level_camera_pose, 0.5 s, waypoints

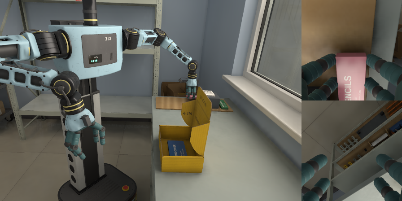R -189 403 556, 23 97 0, 60 -14 78, 64, tips 19 -40 131, 19 40 131, -19 40 131, -19 -40 131. L 300 515 1345, 2 100 1, 1 -1 100, 35, tips 19 25 130, 19 -27 130, -19 -26 131, -19 25 130. Base. Camera 1331, 1 38 92, 100 -3 0
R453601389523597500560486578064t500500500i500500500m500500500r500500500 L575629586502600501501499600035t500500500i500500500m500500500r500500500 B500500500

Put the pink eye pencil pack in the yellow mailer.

R453601389522597500561486578063i500499500 L548616571502600500516499599021t500494499i500510498m500513497r500488497
